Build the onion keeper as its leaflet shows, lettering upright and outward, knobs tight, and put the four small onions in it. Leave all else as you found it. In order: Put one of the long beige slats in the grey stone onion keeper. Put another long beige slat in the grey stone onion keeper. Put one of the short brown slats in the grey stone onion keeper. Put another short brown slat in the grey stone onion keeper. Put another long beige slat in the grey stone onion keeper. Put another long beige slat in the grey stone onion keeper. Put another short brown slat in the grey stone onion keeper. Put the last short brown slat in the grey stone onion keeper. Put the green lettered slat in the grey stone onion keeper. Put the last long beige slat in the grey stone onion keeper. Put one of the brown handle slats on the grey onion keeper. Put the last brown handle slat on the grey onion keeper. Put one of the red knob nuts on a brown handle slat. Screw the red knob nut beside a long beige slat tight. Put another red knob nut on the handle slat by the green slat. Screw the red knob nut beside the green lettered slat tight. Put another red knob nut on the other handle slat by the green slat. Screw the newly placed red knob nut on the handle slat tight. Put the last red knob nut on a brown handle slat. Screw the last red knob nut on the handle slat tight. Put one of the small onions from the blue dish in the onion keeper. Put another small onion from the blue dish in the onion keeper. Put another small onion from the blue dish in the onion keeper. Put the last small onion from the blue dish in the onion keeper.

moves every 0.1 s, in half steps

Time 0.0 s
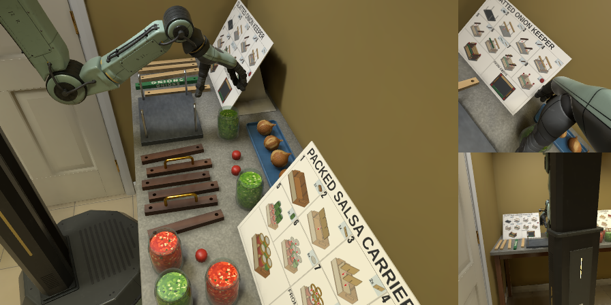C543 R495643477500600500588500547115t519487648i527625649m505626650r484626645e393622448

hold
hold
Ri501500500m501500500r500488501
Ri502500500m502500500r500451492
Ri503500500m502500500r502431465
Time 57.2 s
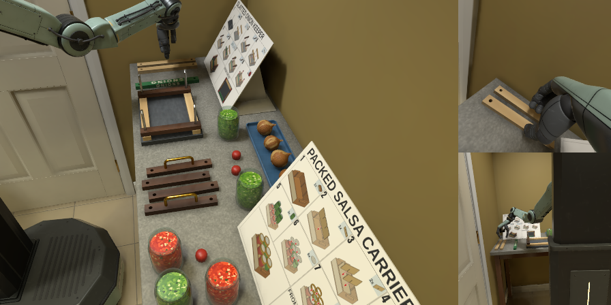C543 R439658568500600500476500597036t520529649i531584650m509583650r487549580e389605480

R500534500e500542500
R500522500e500536500
hold
hold
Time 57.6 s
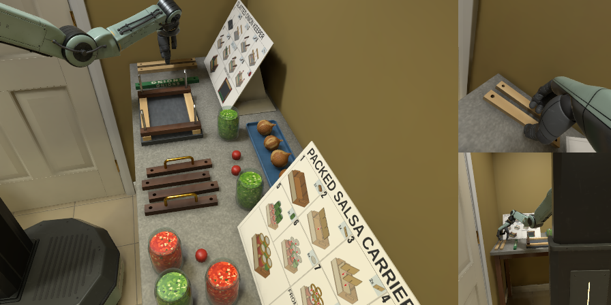C543 R439663568500600500477500597036t520529649i531584650m509583650r487549580e389612480

hold
R499504498
hold
Rt500499500i500501500m499502500
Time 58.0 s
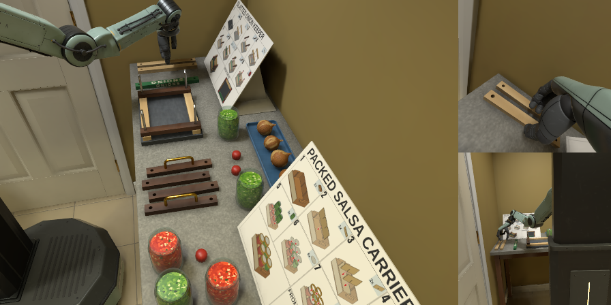C543 R439664568500600500476500597036t520529649i531584650m509583650r487549580e389612480

Rt500495500i500505500m499506500
Rt500492500i500508500m500509500
Rt500490500i500510500m500510500
Rt500491500i500508500m500508500
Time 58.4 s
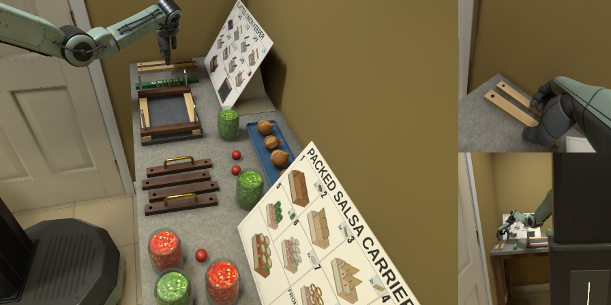C543 R439664568500600500476500597052t520521649i531592650m508592650r487549580e389612480

hold
hold
hold
hold
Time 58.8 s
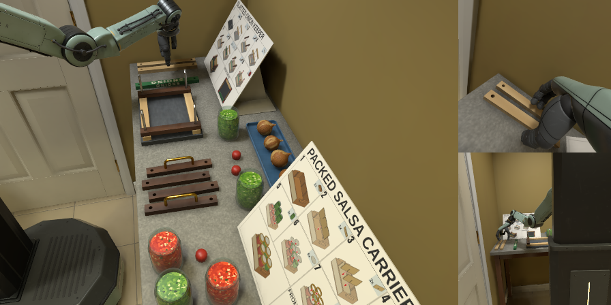C543 R439664568500600500476500597062t519516649i531596650m508597650r487549580e389612480

R502512492
R503528483501498502500
R503542483
R503546491
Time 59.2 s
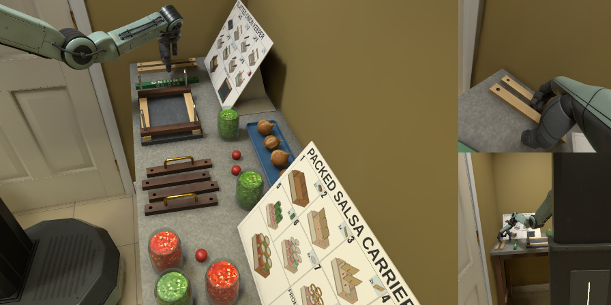C543 R439669566499600500476500597062t519516649i531596650m508597650r487549580e389613479

R502536496
R500522500
R500512500
hold
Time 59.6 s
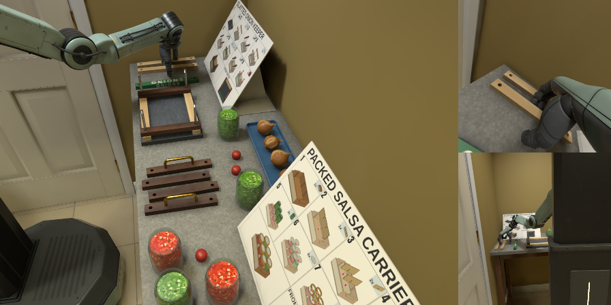C543 R440674565499600501476499597062t519516649i531596650m508597650r487549580e390613478

hold
Rt500503500i500498500m500499500
Rt500507500i500495500m500495500
Rt500510500i500492500m500492500
Rt500511500i500490500m500489500
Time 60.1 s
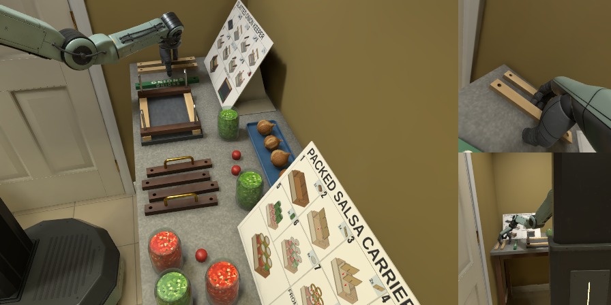C543 R440675565500600501476499597051t520522649i531592650m508592650r487549580e390613478

Rt500510500i499489500m500490500
Rt500510500i499489500m500490500
Rt500510500i500489500m500489500
Rt500506500i500495500m500495500
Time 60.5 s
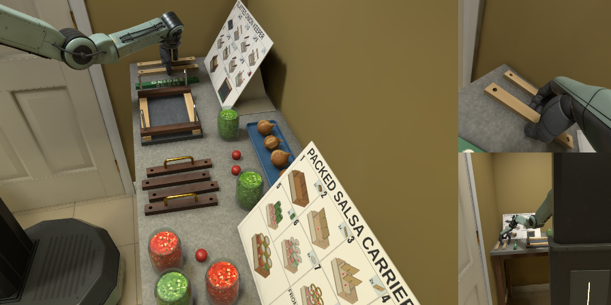C543 R440675565500600500476500597027t519532649i531578650m508578650r487549580e390613479

Rt500505500i500496500m500496500
Rt500506498i500497499m500498499
Rt502521493i499490496m500491496r500500497
Rt504533487i498484494m499485493r500500496
Rt504534487i497484494m499485493
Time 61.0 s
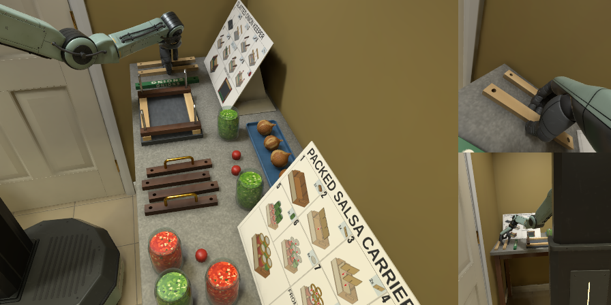C543 R440675565500600500476500597020t520536648i531574649m508575649r487549577e390613479

Rt504535486i497482494m499484493r500500497
Rr500500497
Rt504533487r500500497
Rt503530489i497484495m499485494r500501497
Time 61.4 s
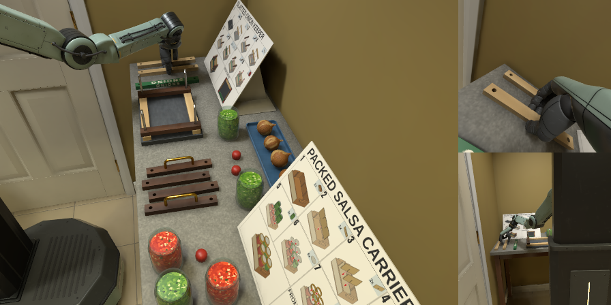C543 R440675565500600500476500597020t520536648i531575650m508575649r487549573e390613479

R499500498t503526491i498486495m499487495r500501497
R499486498t503525492i498487496m499488496r500501497
R502470496502502499500t502523493i498488496m499489496r500501497
R507454486502512499500t502521493
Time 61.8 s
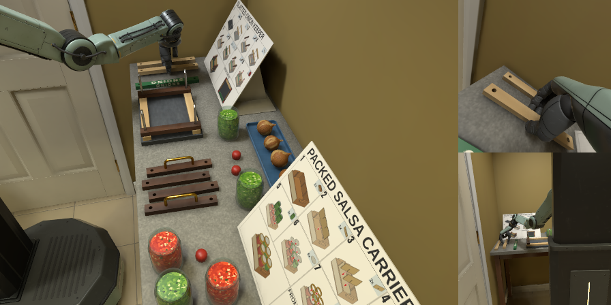C543 R440672565500600501476499597020t519536648i531575650m508575650r487550569e389614478

R512446471500524500500t502520494i498489497m499491496r500501498
R515442461498530501500t502519494i499490497r499501499
R518446452498536501500t502521494i499489497m500490496
R524448446498544501500i499489496r500501500
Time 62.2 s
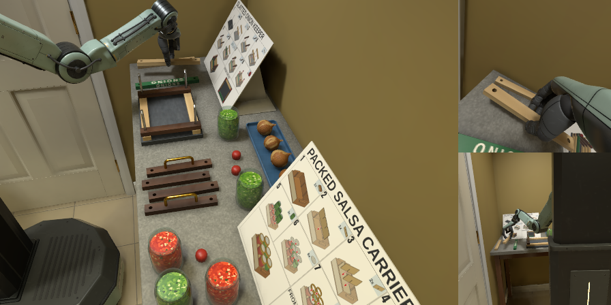C543 R442661558500600501495499600021t520536648i531575650m507575649r486551567e385622471

R529446435498548501500
R533442423500550500500
R536442414500552500500
R538446412498550501500
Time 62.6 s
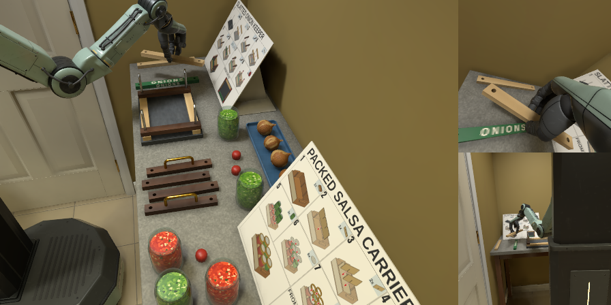C543 R450647540500600502536499593021t519535648i531574650m508575649r486552567e382629463

R540452411497550502500
R540458409497548502500t503522493
R541464406497548499500
R543470402497548499500
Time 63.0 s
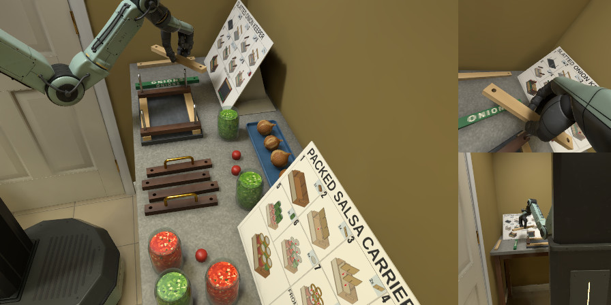C543 R459638520500600501568499573021t520535648i531574650m508575649r486552567e383631457

R544476399498548501500t502523492i498488496m499489495
R544486399498552501500t502524492
R542496405497552499500
R538504412497550499500t503525491i498487496m499488495
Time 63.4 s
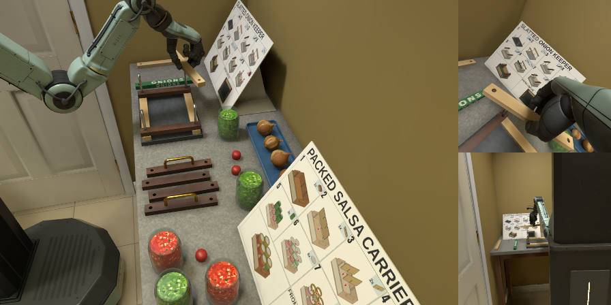C543 R468634498500600501591500542020t520535648i531574650m508575649r486552567e384632451

R528510434497540499500t503526491
R516514463497522499500
R507512486497508499500
hold
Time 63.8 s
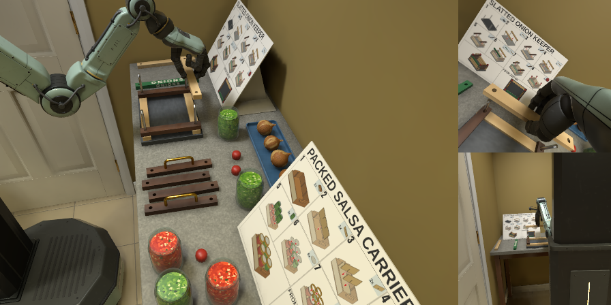C543 R472637488500600501597500524020t520536648i531575650m508575649r486552567e383634448

Rt503525492
hold
hold
R494510499500502500500t502523493i498488496m500489496
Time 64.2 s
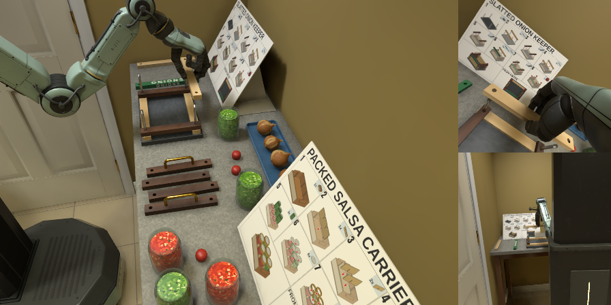C543 R472637488500600500597500523020t520536648i531574650m508575649r486552567e383634448

R492522498501504502500
R493524500
R497520499t502522493m499490495
R499516498i498489496
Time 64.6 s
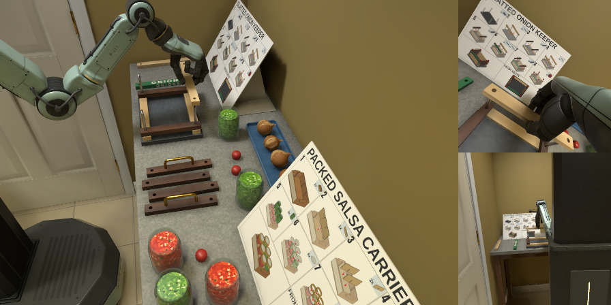C543 R471642488499600501598500522020t520535648i531574650m508575649r486552567e380636447

R500512500t502521493
R500510500t502523493i498488496
R500508500t503525491i498487495m500489495
R500504500t503528490i498486495m500487495
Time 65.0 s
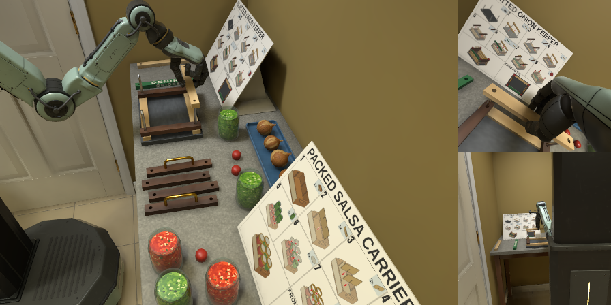C543 R471644488499600501598500522020t520535648i530574649m508575649r486552567e379636447

hold
Rt503529489i498485495m499487494
Rt503528490
R500500500
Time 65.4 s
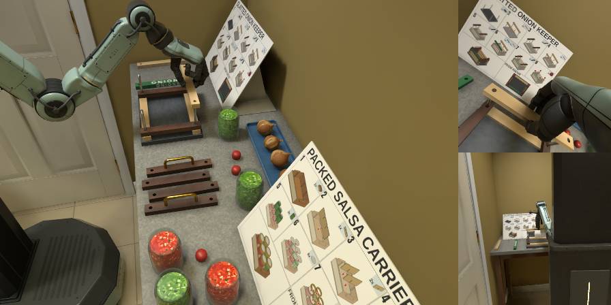C543 R471644488499600501598500522020t520536648i531574650m509575649r486552567e379636447

R500506500500496500500t503527491m499487495
R499512498t502526491i498486495m499488495
R499510498502504499500
R500506500502512499500t502524492i498487496m499489495
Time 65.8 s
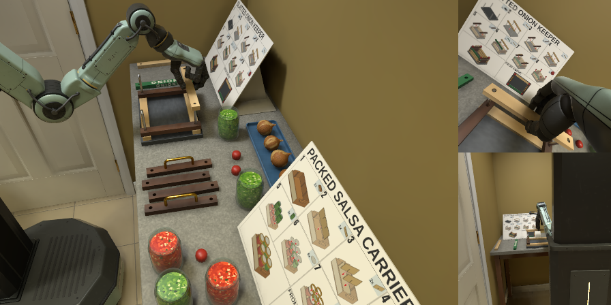C543 R471646488500600501598500521020t520536648i531574650m508575649r486552567e378637446

R500506500499506498500
R500506500499496498500
R500504500t503523492i498488496
hold
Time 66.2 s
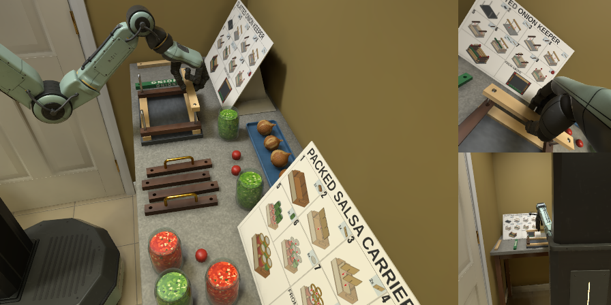C543 R471648488501600501598499521020t520536648i531575650m508575649r486552567e377638446

hold
Rt503525492i498487496m499488495
R500502500t503527491i498486495m499487495
R500510500
R500520500
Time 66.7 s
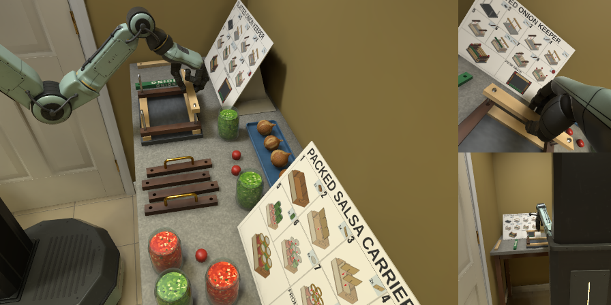C543 R471649488501600501598499521020t519536648i531574650m508575649r486552567e376638446

R500532500
R500542500
R500544500t503526491
R500540500500500500500
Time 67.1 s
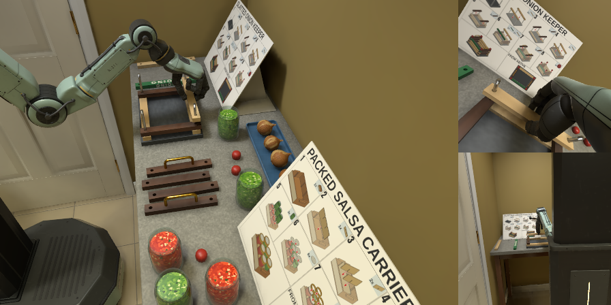C543 R471658488500600501598500521020t519536648i531574650m508575649r486552567e373640444

R497530499
R500518500t502519494i499490497m500491496
R500508500t501507499i500497499m500497499
Rt500499500i500501500m500501500
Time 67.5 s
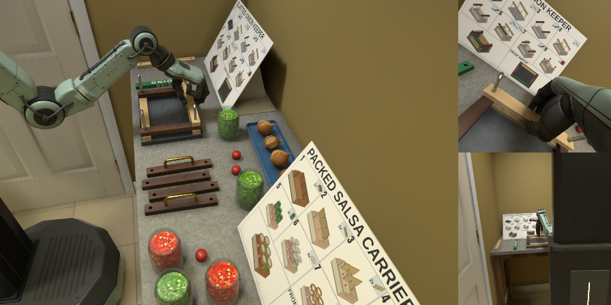C543 R471662488500600501598500521022t520534649i531575650m508575649r486552567e372641443

hold
Ri500501500m500501500
Rt500500499m500501500
Rt500498500i500503500m500503500
Rt500495500i499507500m500506500r500498503
Ri500506500r500497507
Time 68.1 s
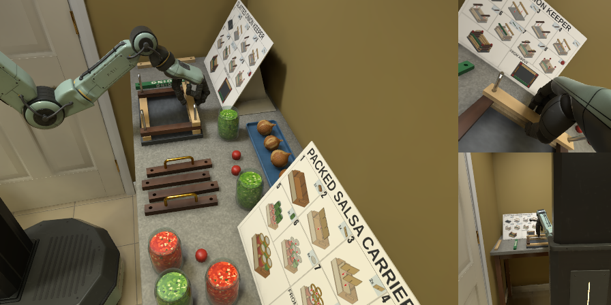C543 R471662488500600501598500521030t519531648i531580650m508580650r486551568e371641443

Rt500498500r500497508
Rr500499507
Rr500500505
Rr500500503
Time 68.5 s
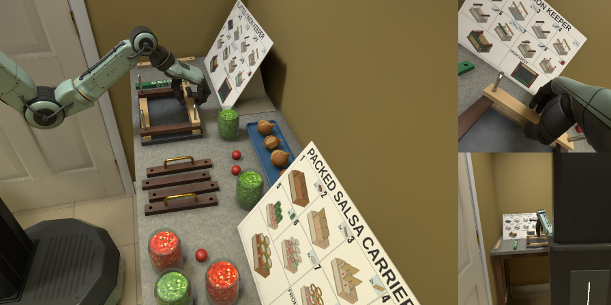C543 R471662488500600501598500521035t519529648i531583650m508583650r486549578e371641443

hold
Rr500500501
R500498500
R500484500
R497470502500498500500
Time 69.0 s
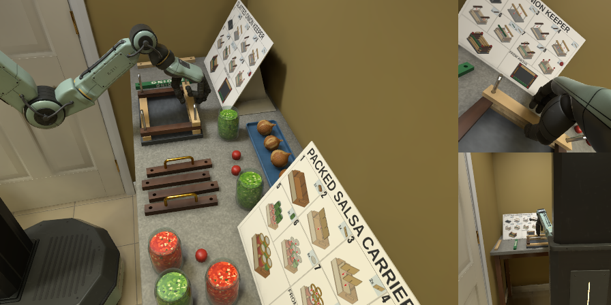C543 R471659488500600501598499521035t519529648i531583650m508583650r486549580e372641443

R482458509500490500500
R464454519500480500500
R442466531498468501500
R423482546498456501500
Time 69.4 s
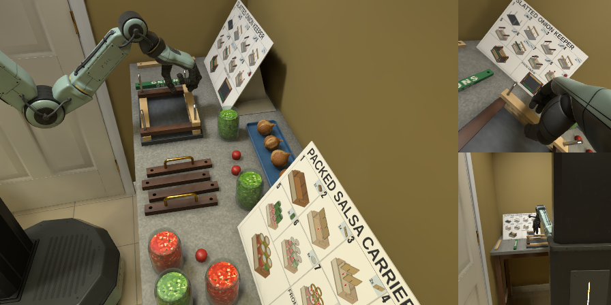C543 R461651493501600500592499539035t519529648i531583650m508583650r486549580e371641444

R419492559501450502500
R423498568501446502500
R433502576499446503500
R440506583499446503500
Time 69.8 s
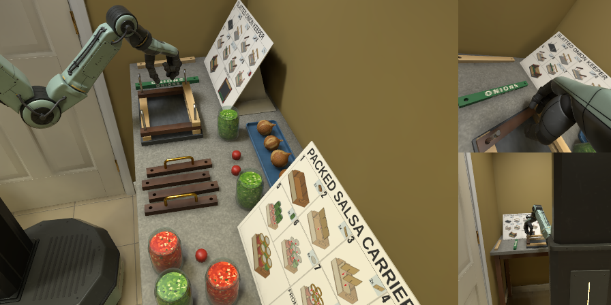C543 R445651509501600500569500572035t519529648i531583650m508583650r486549580e367642446

R450508591501448502500
R459508594501450502500
R469510598501450502500
R478514601501452502500
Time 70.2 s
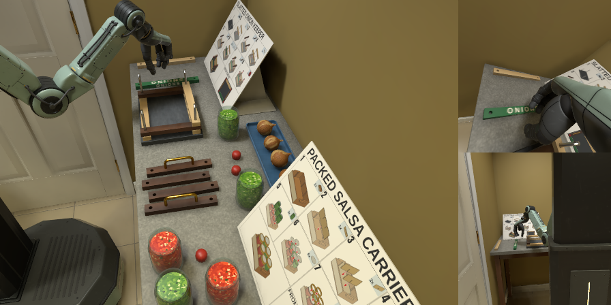C543 R437653527500600499541501591035t519529648i531583650m508583650r486549580e370639453

R486516603501456502500
R491516602503458501500
R496516599503460501500
R501516595503464501500
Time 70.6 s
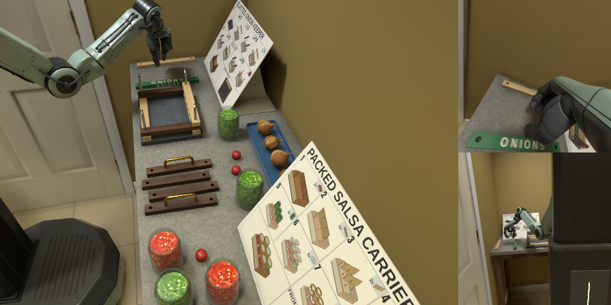C543 R435657552500600499505501600035t519529648i531583650m508583650r486549580e378630466

R506514585503470501500
R507512572502474499500
R507512565503476498500
R507516558503480498500
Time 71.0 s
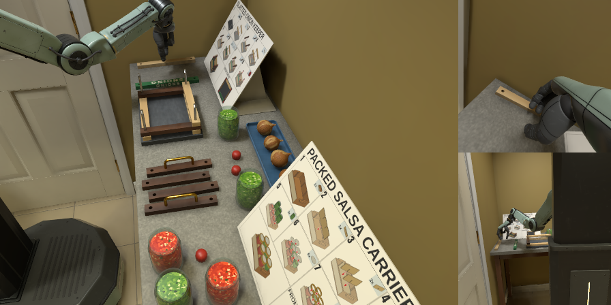C543 R436660568500600499485501599035t519529648i531583650m508583650r486549580e385617478

R506522549502484499500
R506526542503486501500
R505526526
R501522509502498499500
